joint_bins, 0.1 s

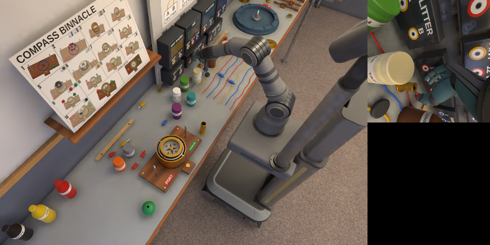R joints -6 33 -26 105 -64 1 43, 556 -179 83, 1 -47 -88, 100 2 0, 35, tips 13 16 105, 20 63 105, 6 63 105. Torso joints 528. Base. Camera 66 742 1069, 29 -45 -85, -83 -56 1

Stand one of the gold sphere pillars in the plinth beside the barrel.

118 134 116 128 131 121 132 111 128 128 128 128 128 128 128 128 128 128 128 128 128
